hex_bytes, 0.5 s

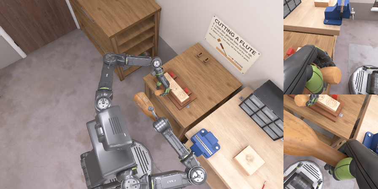R 60 1230 351, -43 90 -6, 75 40 53, 0, tips 13 52 118, 20 40 121, 5 35 118, -11 44 118, -27 47 108. L 93 1286 597, -32 84 -44, -89 -11 45, 23, tips -15 -25 117, 22 -59 123, 6 -67 126, -11 -75 122, -25 -72 109. Base. Camera 2278, -2 91 42, 100 2 0

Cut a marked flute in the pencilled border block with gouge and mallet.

800800800800800800FFF8008008008008008008008008008008008008008008008017F77F88007E37D7EB68008008008008008008008008008008008008057EF804800800800
